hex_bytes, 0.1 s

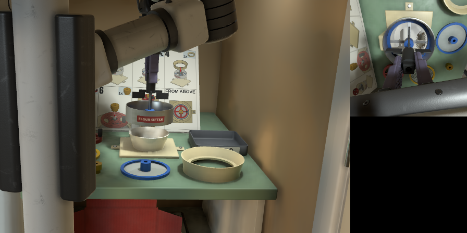R -51 169 1056, 1 100 0, 35 0 -94, 22. Base. Camera 1221, 1 25 97, 100 -6 0

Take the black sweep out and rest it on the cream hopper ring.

80D80A6DC800800800FFF800800800
